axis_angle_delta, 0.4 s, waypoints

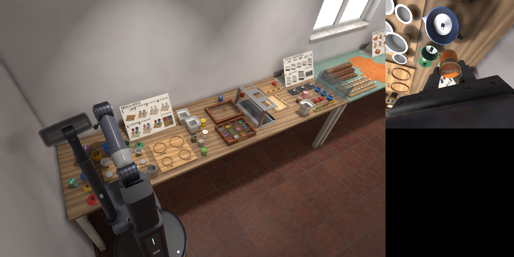R 618 -8 214, 14 -14 -98, 74 67 1, 49. Base. Camera -756 47 1510, 61 -34 -72, -47 -88 1

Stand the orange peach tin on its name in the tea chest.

position: -7.2 -12.8 1.2; rotation: -0.27 0.09 -0.96 2.0; gripper: 3.9
base: 0.0 0.0 0.0
